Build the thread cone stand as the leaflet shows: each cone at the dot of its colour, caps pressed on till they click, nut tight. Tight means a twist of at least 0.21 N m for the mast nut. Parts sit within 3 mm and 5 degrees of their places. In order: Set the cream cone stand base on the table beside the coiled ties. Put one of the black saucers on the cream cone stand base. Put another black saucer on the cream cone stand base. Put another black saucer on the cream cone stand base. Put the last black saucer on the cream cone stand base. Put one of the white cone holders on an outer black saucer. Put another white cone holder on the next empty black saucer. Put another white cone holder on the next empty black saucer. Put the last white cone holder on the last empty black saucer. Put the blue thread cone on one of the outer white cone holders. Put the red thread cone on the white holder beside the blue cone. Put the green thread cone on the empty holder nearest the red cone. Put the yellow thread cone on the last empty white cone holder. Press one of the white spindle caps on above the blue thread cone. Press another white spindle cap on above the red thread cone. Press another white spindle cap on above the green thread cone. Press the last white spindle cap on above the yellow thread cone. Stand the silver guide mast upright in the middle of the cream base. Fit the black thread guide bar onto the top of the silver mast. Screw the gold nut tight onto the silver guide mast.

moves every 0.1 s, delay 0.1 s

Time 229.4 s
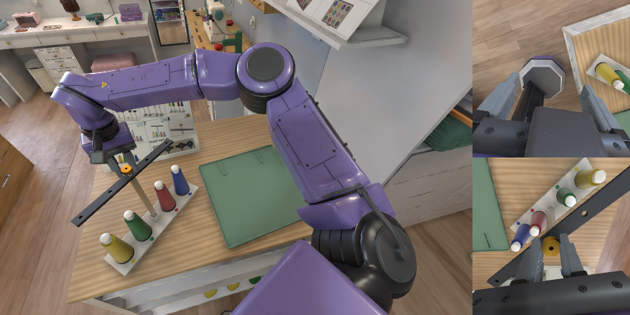C548 R429608335500600500414500450027e512543332 L386604252500600500523500597094e386551168

R500506500
hold
R500500500
hold
hold
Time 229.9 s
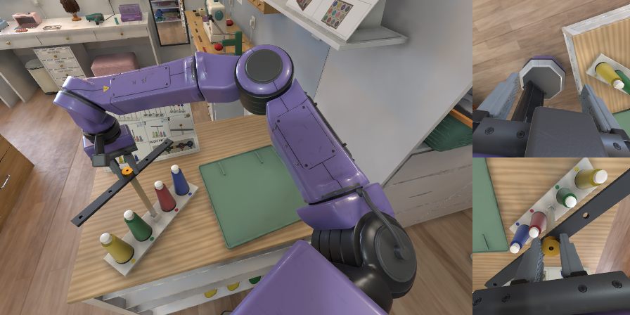C548 R428610335500600500414500450027e512543333 L386604252500600500523500597094e386552168

hold
hold
R501500500
R501500500500502500500
R501500500500519500500
R500501500500540500500
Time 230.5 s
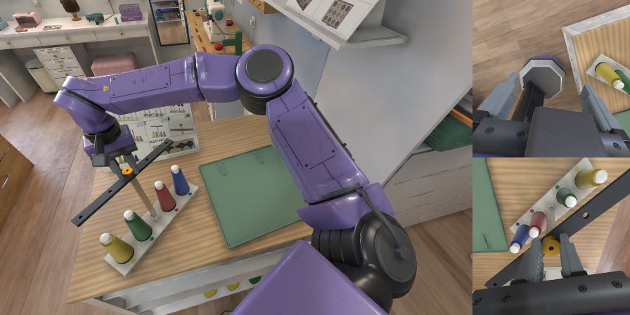C548 R429610335500600500413500450027e512543333 L386604252500600500523500597094e386552168

R500501500500556500500
R500501500500562500500
R500501501500564500500
R500501501500564500500
R500501501500564500500
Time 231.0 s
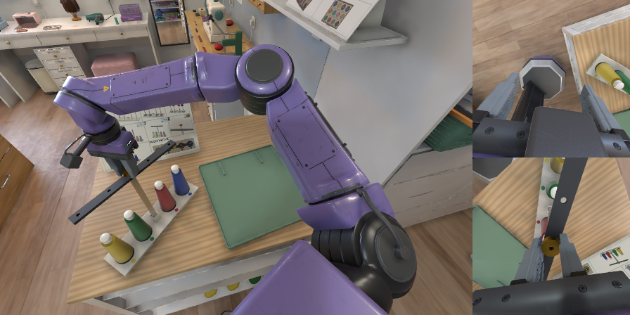C548 R429610335500600500403500525027e512543333 L386604252500600500523500597094e386552168

R500501500500564500500
R500501500500564500500
R500501500500564500500
R500501500500564500500
R500501500500564500500
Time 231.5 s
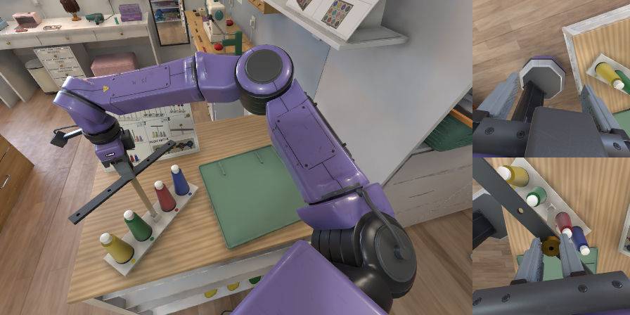C548 R429610335500600500466500594027e512543333 L386604252500600500523500597094e386552168

R500501500500564501500
R500501500500564501500
R500501500500564500500e500497498
R500501501500564500500
R500501501500564500500
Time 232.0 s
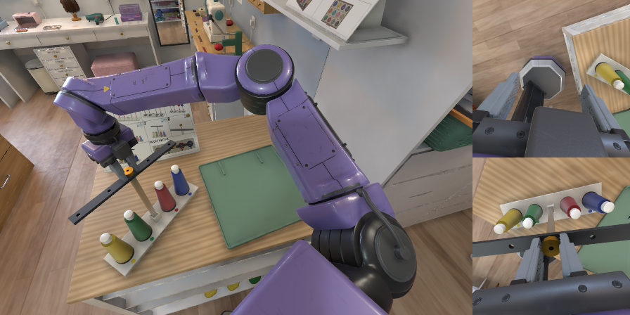C548 R429610335500600500559500580027e512543333 L386604252500600500523500597094e386552168

R500501500500563500500
R500501500500563500500
R500501500500564500500
R500501500500564500500
R500501500500564500500
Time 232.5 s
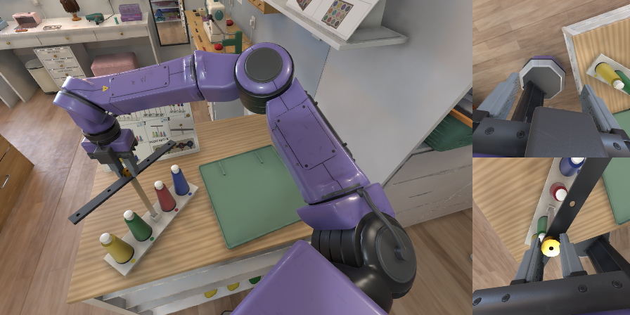C548 R429610335500600500600500496027e511543332 L386604252500600500523500597094e386551168

R500501501500564500500
R500501501500564500500
R500501501500564500500
R500501500500564500500
R500501500500564500500
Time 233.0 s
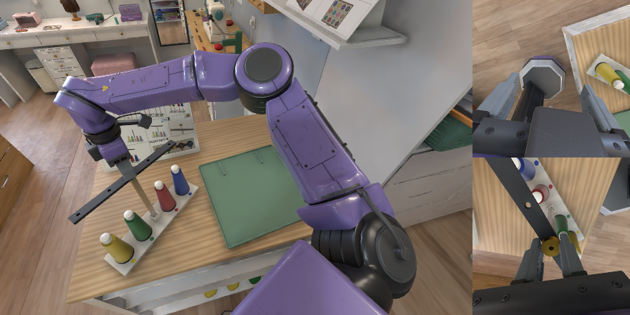C548 R429610335500600500553499415027e511542332 L386604252500600500523500597094e386551168

R500501500500562500500e500496498
R500501500500544500500
R500501500501523500500
hold
R500501501
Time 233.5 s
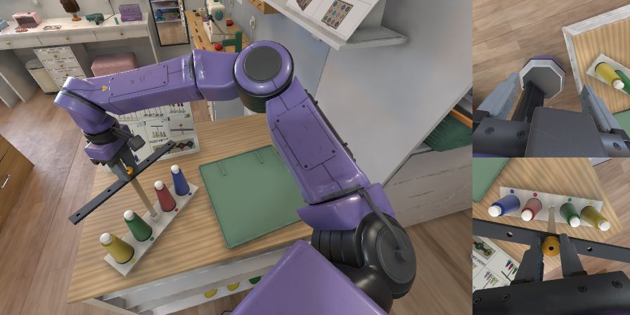C548 R429610335500600500479500402027e511542332 L386604252500600500523500597094e386552168

hold
R500500500500500500500
R500500500
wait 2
R500500500500500500510
R500500500500500500509
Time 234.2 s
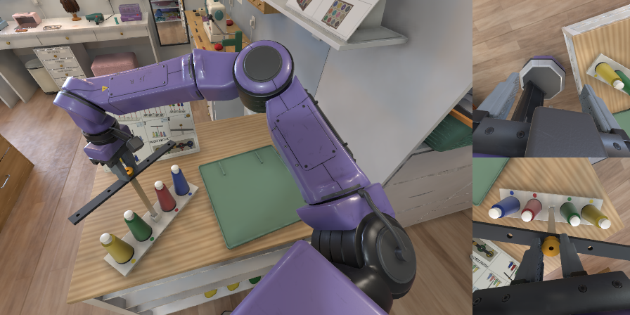C548 R429610335500600500477500403027e511541331 L386604252500600500523500597094e386552168

hold
hold
R500500500500499500500
R500500500500483500500
R500501501500461500500
R500501501500443500500
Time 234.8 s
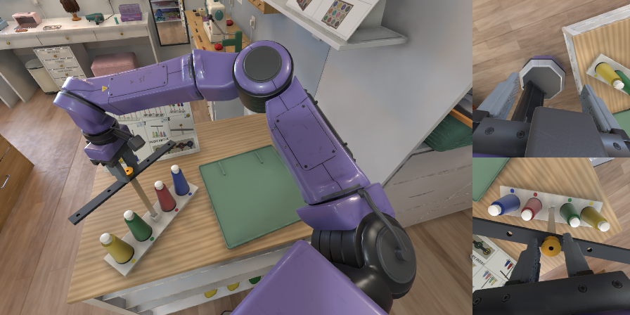C548 R429610335500600500488500401036e511542331 L386604252500600500523500597094e386552168

R500500501500436500500
R500500500500434500500
R500500500500433500500
R501500500500433500500
R501500500500432501500
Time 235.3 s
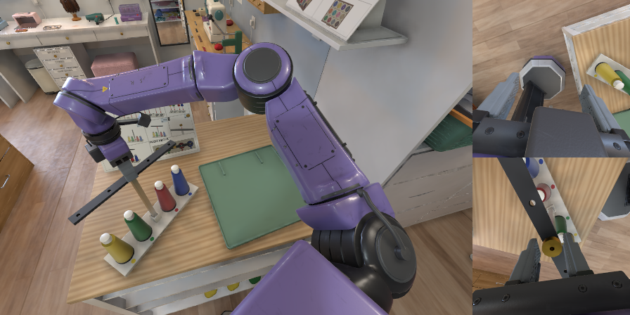C548 R428610335501600500575499434036e511542332 L386604252500600500523500597094e386552168

R500500500500433501500
R500500500500433500500
R500500500501433500500
R500500500501432500500
R500500500500432500500
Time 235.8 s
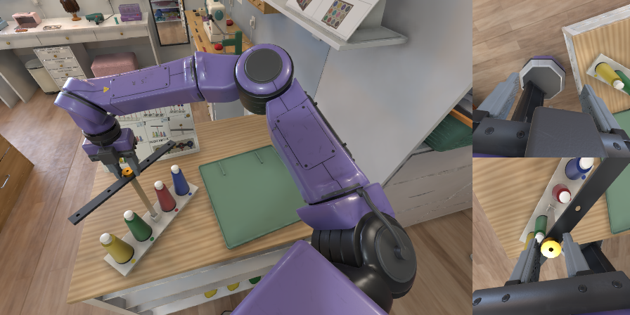C548 R429611335500600500595500531036e512543332 L386604252500600500523500597094e386552168

R500499500500433500500
R500499500500433500500
R500500500500433500500
R500500500500433500500
R500500500500433500500
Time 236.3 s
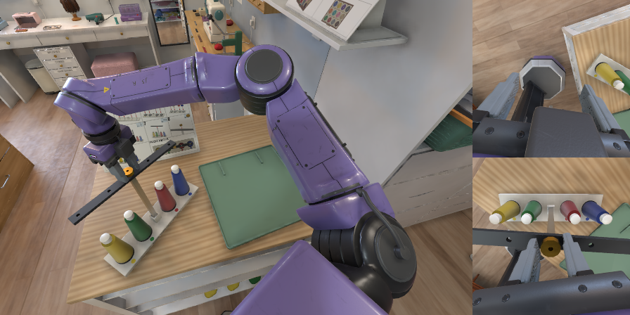C548 R429610335500600500523500597036e512543333 L386604252500600500523500597094e386552168

R500500500500433500500
R501500500500433500500
R501500500500433500500
R500500500500433500500
R500500500500433500500
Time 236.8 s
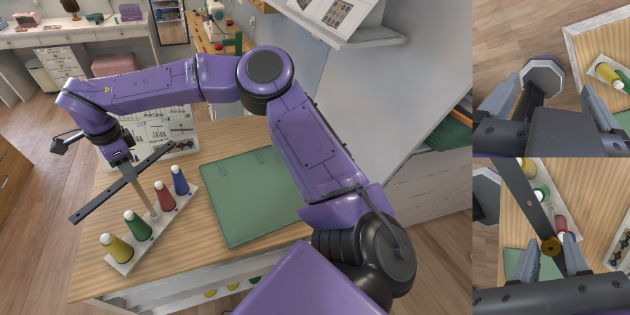C548 R429610335500600500428500570036e512544333 L386604252500600500523500597094e386552168

R500500500500433500500
R500500500500432500500
R500500500500432500500
R500500500500433500500
R500500500500434500500
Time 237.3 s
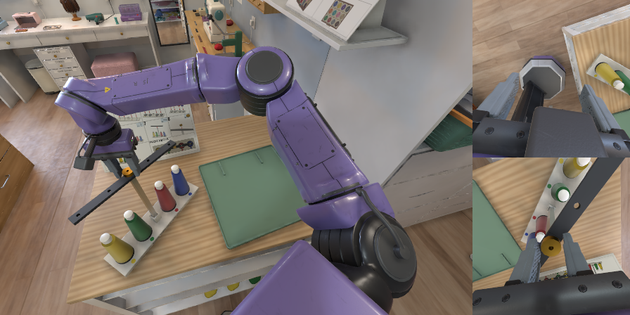C548 R429610335500600500403500474036e512544333 L386604252500600500523500597094e386552168

R500500500500449500500
R500500500500471500500
hold
R501500500500498500464
hold
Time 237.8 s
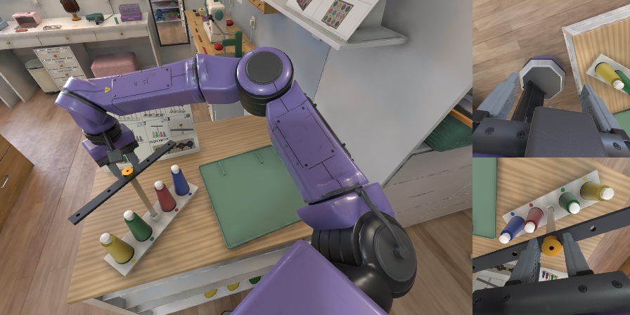C548 R429611335500600499432500427036e512545333 L386604252500600500523500597094e386552168

hold
R500499500
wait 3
R500499500500523500500
R500500500500546500500
R500500500500562500500e499496498
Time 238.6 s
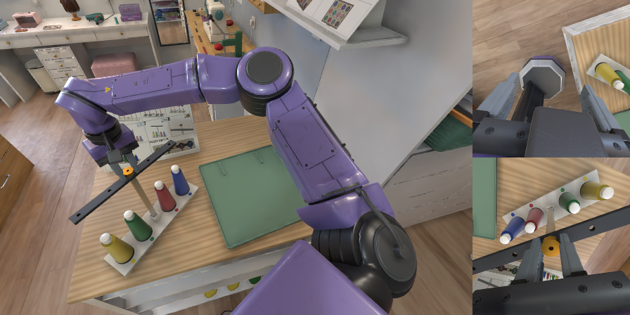C548 R429611335500600499427500432027e512545333 L386605252500600500523500597094e387552168

R500499500500566500500
R500499500500567500500
R501500500500567500500
R500500500500567500500
R500500500500567500500
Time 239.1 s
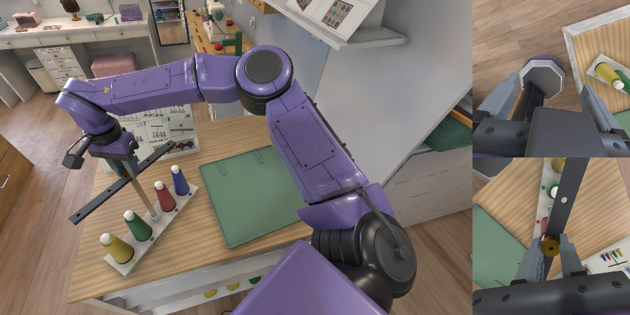C548 R429611335500600500403500523027e512544333 L386605252500600500523500597094e387552168

R500500500500567500500
R500499500500567500500
R500500499500567500500
R500500500500568500500
R500500500500568500500
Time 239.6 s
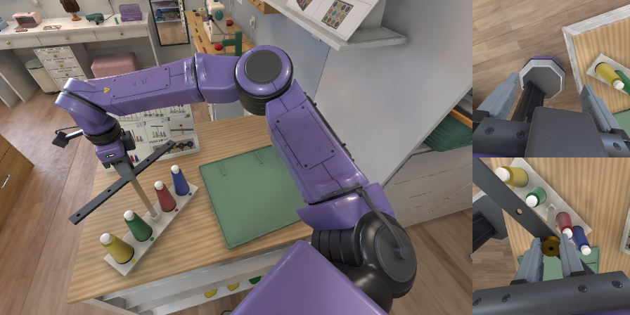C548 R429611335500600500469500595027e512544333 L386605252500600500523500597094e386552168

R500500500500567501500
R500500500501567501500
R500500500501567500500
R500500500500568500500
R500500500500568500500
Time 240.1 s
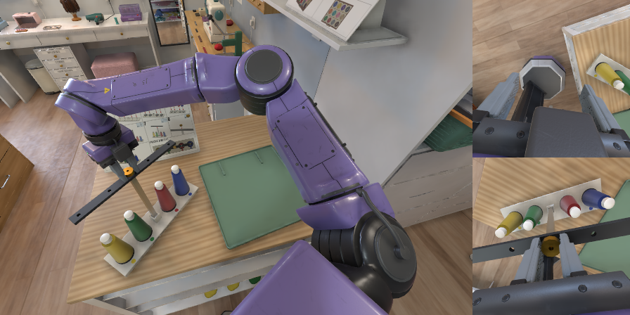C548 R429611335500600500565500576027e512544333 L386605252500600500523500597094e386552168

R500500500500567500500
R500500500500567500500e500496497
R500500500500567500500
R500500500500567500500
R500500500500567500500
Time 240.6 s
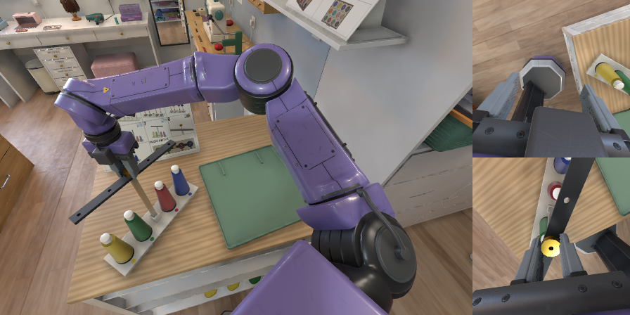C548 R429611335500600500599500483027e511543332 L386605252500600500523500597094e386552168

R500500500500567500500
R500500500500568500500
R500500500500568500500
R500500500500567500500
R500500500500563500500
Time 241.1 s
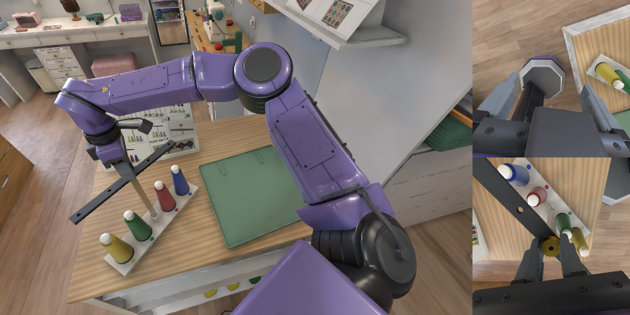C548 R429611335501600500536499407027e511542332 L386604252500600500523500597094e386552168

R500499501500544500500
R501499501500523500500
hold
hold
hold
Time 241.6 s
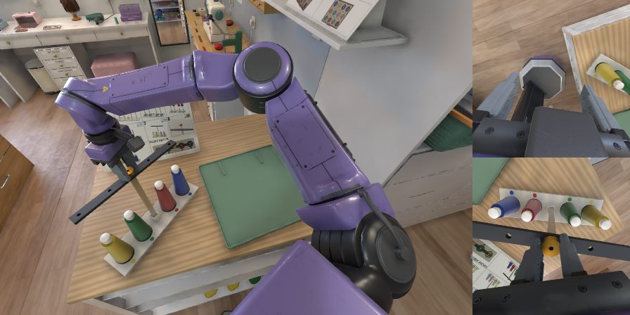C548 R429611335500600499477499403027e511542332 L386604252500600500523500597094e387552168

R500499500501500500510
R500499500501500500509
R500500499
hold
R500500500500496500500
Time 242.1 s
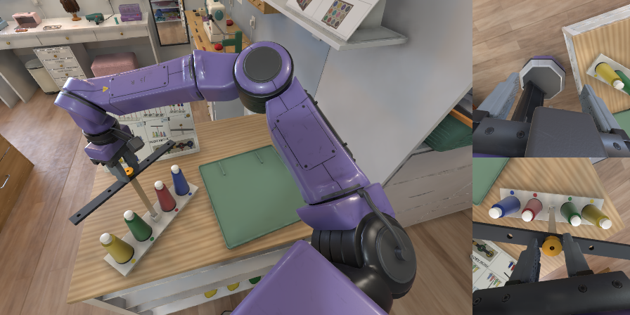C548 R429611335500600500477500403036e511542332 L386604252500600500523500597094e386552168

R500500500500477500500
R500500500500456500500
R500500500500440500500
R500500500500435500500
R500500500500433500500
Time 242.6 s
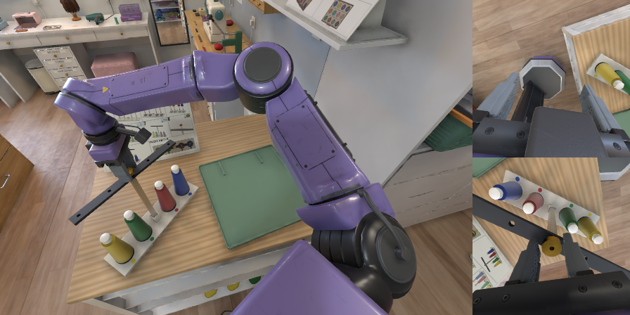C548 R429611335500600500520500402036e511542332 L386604252500600500523500597094e386552168

R501500500500433500500
R501500500500433500500
R500500500500433500500
R500500500500432500500
R500500500500432500500
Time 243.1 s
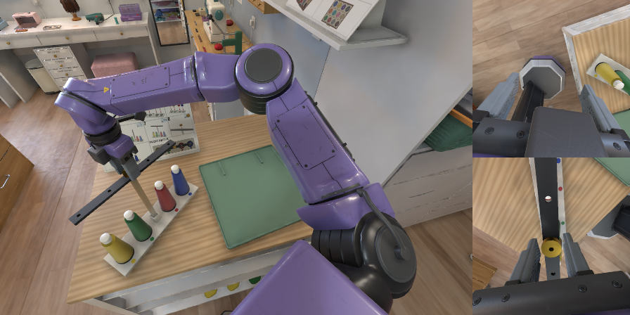C548 R429611335500600500594500466036e512543332 L386604252500600500523500597094e386552168

R500500500500433500500
R500500500500433500500
R500499500500433501500
R500499500500433501500
R500500500500433500500
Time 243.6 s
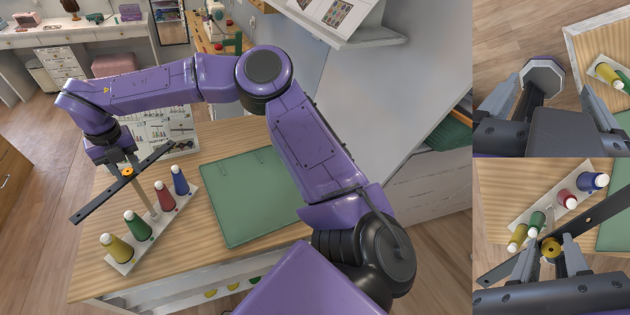C548 R429611335500600500578500563036e512544333 L386604252500600500523500597094e387552168

R500500500501433500500
R500500500500433500500
R500500500500433500500
R501500500500433500500
R501500500500433500500
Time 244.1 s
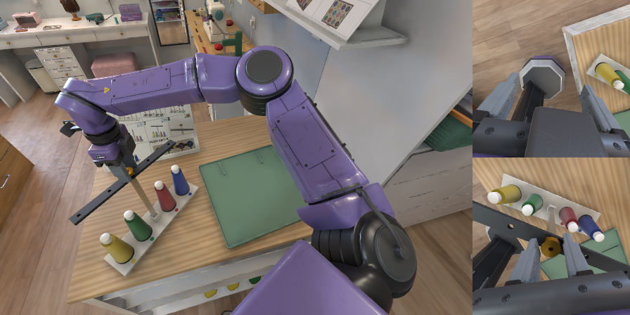C548 R429611335500600500486500599036e512544333 L386604252500600500523500597094e387552168

R500500500500432500500
R500500500500432500500
R500500500500433500500
R500500500500433500500
R500500500500433500500
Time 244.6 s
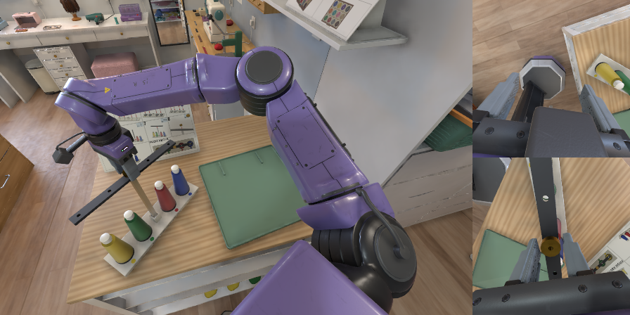C548 R429611335500600500408500539036e512544333 L386604252500600500523500597094e387552168

R500500500500433500500
R500500500500433500500
R500500500500436500500
R500499500500455500500
hold
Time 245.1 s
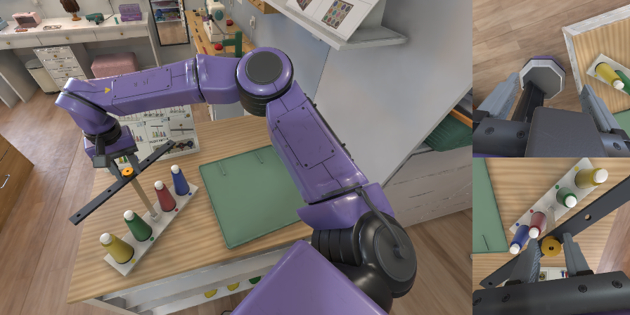C548 R429611335500600500418500442036e512545333 L386604252500600500523500597094e386552168

hold
R501500500500499500464
hold
hold
R500500500
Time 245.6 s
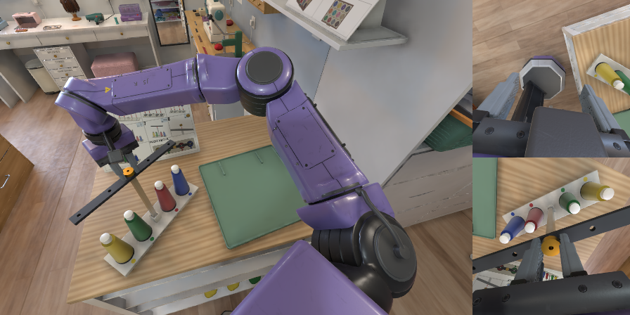C548 R429611335500600500432500427027e512545334 L386604252500600500523500597094e387552168

hold
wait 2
R500500500500523500500
R500500500500546500500e499497498
R500500500500562500500
R500500500500566500500
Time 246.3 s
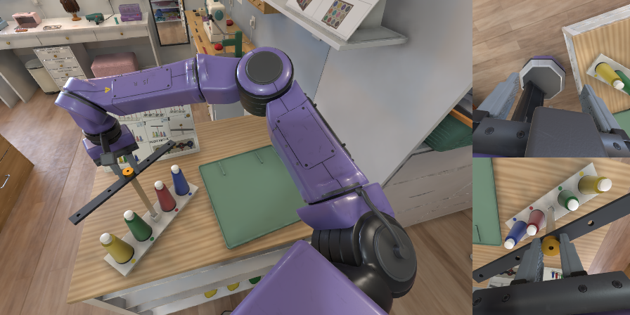C548 R429611335500600500416500445027e512544333 L386604252500600500523500597094e386552168

R500500500500567500500
R500500500500567500500
R500500500500567500500
R500500500500567500500
R500500500500567500500
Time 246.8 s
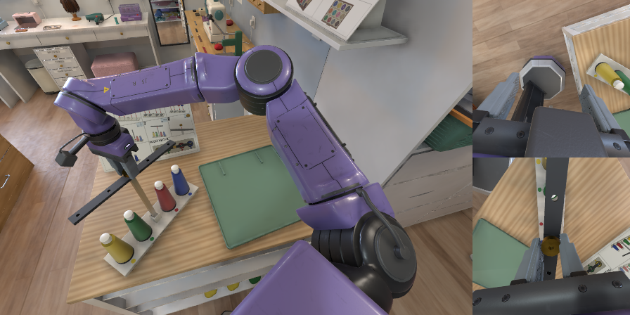C548 R429611335500600500409500542027e512544333 L386604252500600500523500597094e386551168

R500500500500567501500
R500500500500567501500
R500500500500567501500
R500500500500567500500
R500500500500568500500
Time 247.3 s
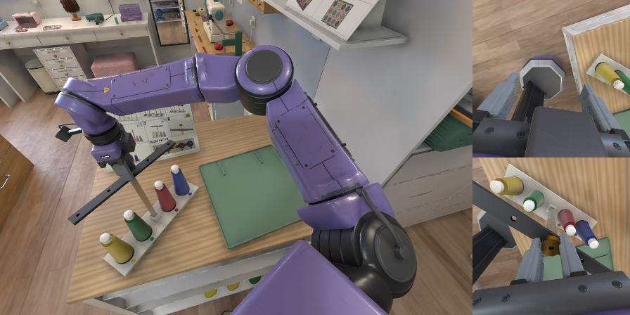C548 R429611335500600500489500599027e512544333 L386604252500600500523500597094e386551168

R500500500500568500500e500497498
R500500500500568500500
R500500500500567500500
R500500500500567500500
R500500500500567500500
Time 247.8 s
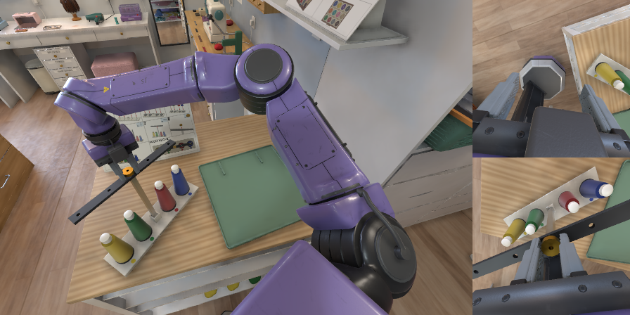C548 R429610335500600500580500560027e512543333 L386604252500600500523500597094e386551168

R500500500500567500500
R500500500500567500500
R500500500500567500500
R500500500500567500500
R500500500500567500500
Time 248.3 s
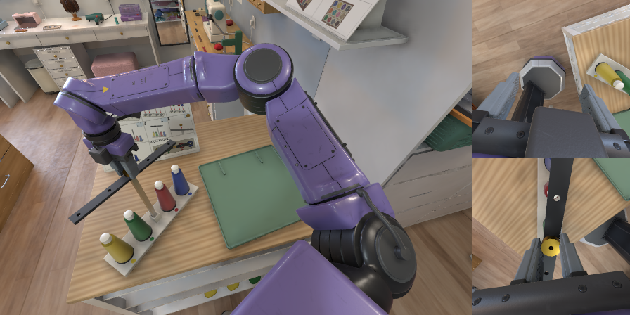C548 R429611335500600500593499463027e511543332 L386604252500600500523500597094e387551168

R500500501500568500500
R500500500500568500500
R500500500501568500500
R500500500501563500500e500496498
R500500500501544500500
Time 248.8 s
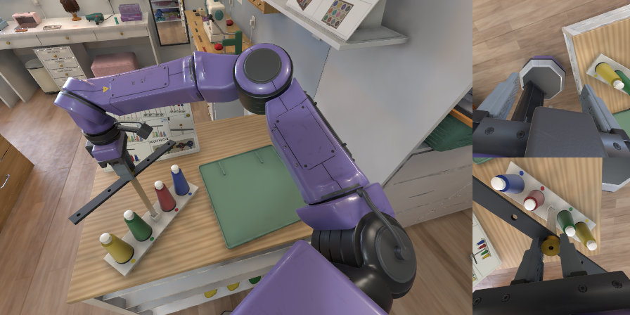C548 R429611335501600500516499401027e511543332 L386604252500600500523500597094e387551168

R501500501500523500500
hold
hold
R500500500
hold
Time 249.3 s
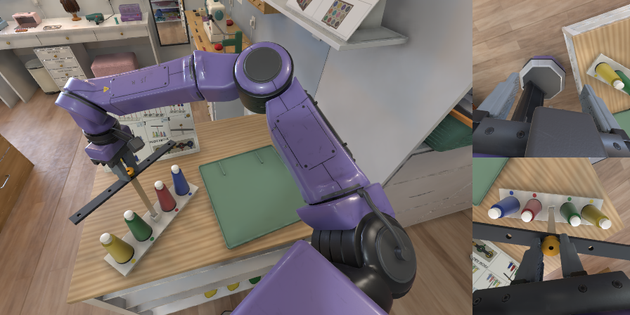C548 R429611335500600499477499403027e511542332 L386605252500600500523500597094e386552168

hold
hold
R500501500
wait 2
R500501500501500500510
R500501500501500500509
hold
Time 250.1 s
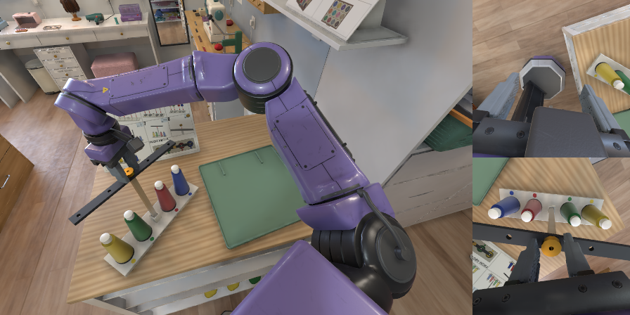C548 R428611335500600500477500403037e511542332 L386604252500600500523500597094e386552168

hold
R500499500500487500500
R500499500500466500500
R500500500500446500500
R500500500500436500500
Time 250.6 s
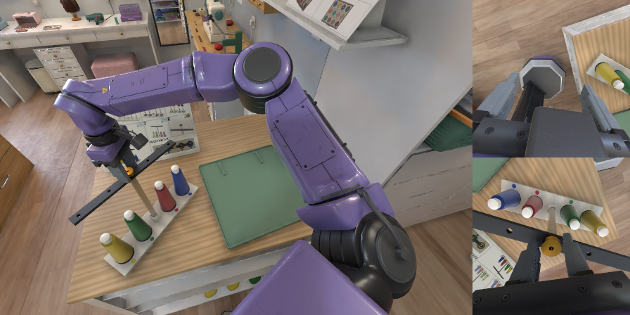C548 R428611335500600500501500400036e511542332 L386604252500600500523500597094e386552168

R500500500500433500500
R500500500500433500500
R501500500500433500500
R500500500500433500500
R500500500500433500500
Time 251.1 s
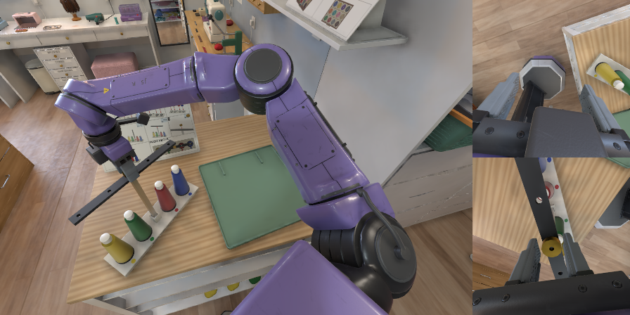C548 R429611335500600500585500448036e511543332 L386604252500600500523500597094e387552168

R500500500500433500500
R500500500500433500500
R500499500500433500500
R500499500501433500500
R500500500501433500500
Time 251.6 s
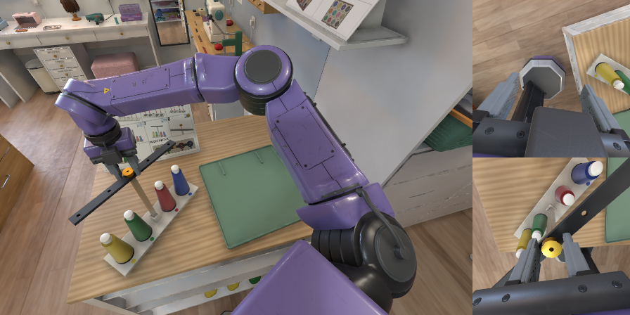C548 R428611335500600500589500546036e511544333 L386604252500600500523500597094e387552168

R500500500500433500500
R500500500500433500500
R500500500500432500500
R501500500500432500500
R501500500500433500500
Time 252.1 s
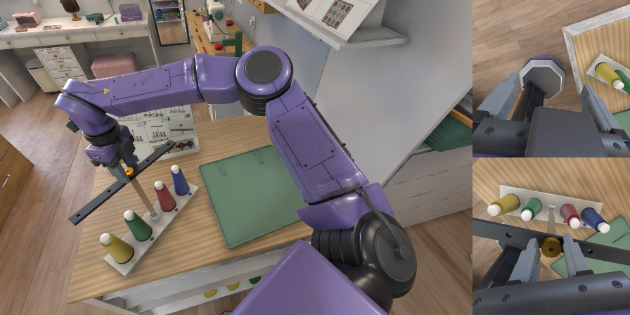C548 R428611335500600500506500600036e512544333 L386604252500600500523500597094e387552168

R500500500500433500500
R500500500500433500500
R500500500500433500500
R500500500500433500500
R500500500500433500500
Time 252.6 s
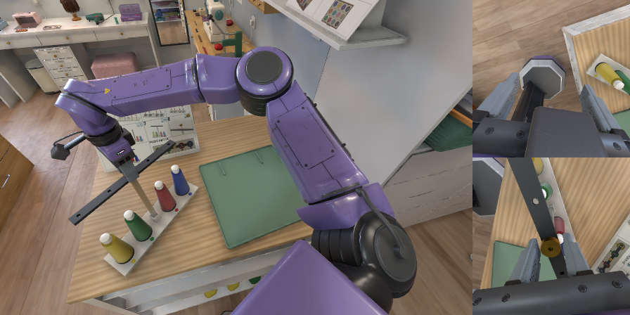C548 R428611335500600500418500557036e512544333 L386604252500600500523500597094e387552168

R500500500500433500500
R500500500500433500500
R500500500500433500500
R501499500500433500500
R501499500500445500500
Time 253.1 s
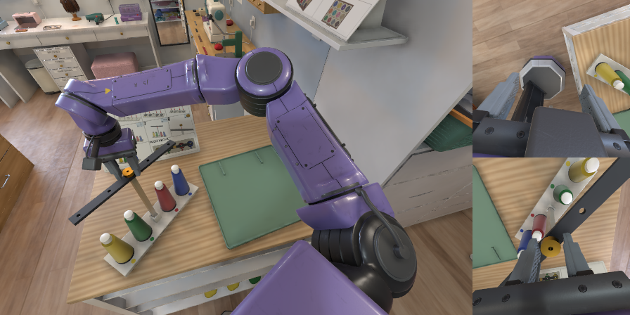C548 R428611335500600500409500459036e512545333 L386604252500600500523500597094e387552168

R500500500500466500500
R500500500
hold
R500500500501500500464
hold
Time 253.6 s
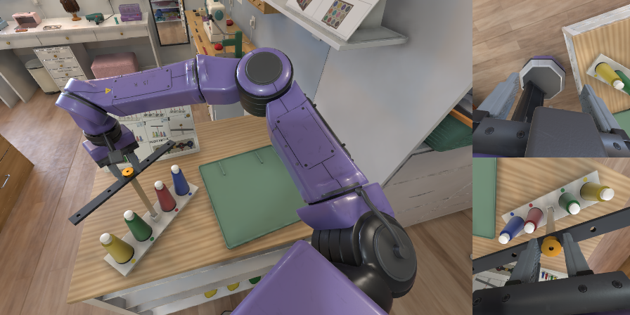C548 R428611335500600499432499427036e512545334 L386605252500600500523500597094e387552168

hold
hold
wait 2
R500500500500523500500
R500500500500546500500e499497498
R500500500500562500500
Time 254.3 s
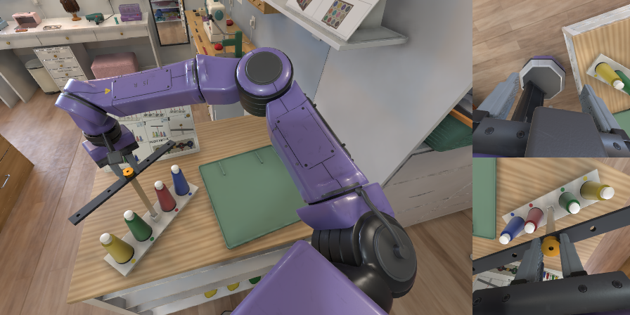C548 R428611335500600500427500432027e512545333 L386604252500600500523500597094e386552168

R500500500500566500500
R500500500500567500500
R500500500500567500500
R500500500499567500500
R500500500500567501500
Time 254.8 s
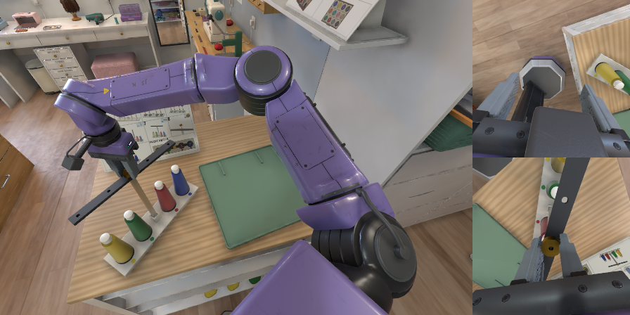C548 R428611335500600500403500523027e511544333 L386604252500600500523500597094e386552168

R500500499500567501500
R500500499500567501500
R500500500500567501500
R500500500500567501500
R500500500500567500500
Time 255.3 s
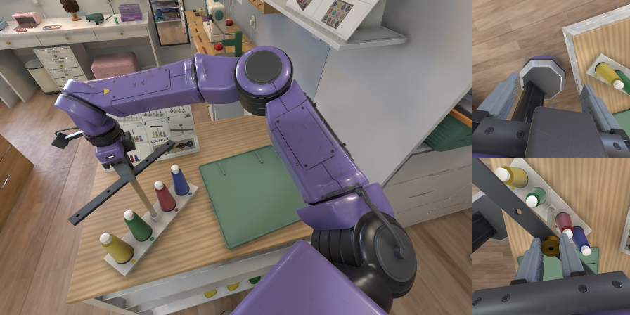C548 R428611335500600500469500595027e512544333 L386604252500600500523500597094e386552168

R500500500500567500500
R500500500500568500500e500497498
R500500500500568501500
R500500500500567501500
R500500500500567500500
